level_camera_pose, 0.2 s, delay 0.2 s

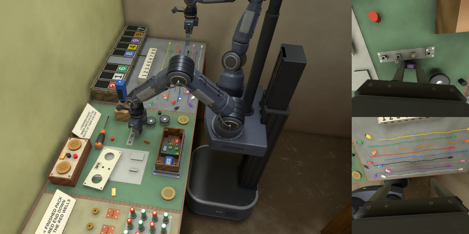R 87 798 1381, 0 100 0, 17 0 99, 110. L -168 1049 899, 0 100 0, 34 0 94, 29. Base. Camera 1890, 1 72 69, 100 -2 0
R522699595500600500517500599110 L458762475500600500534500594029 B500500500

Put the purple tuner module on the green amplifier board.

L458760475500600500534500594000
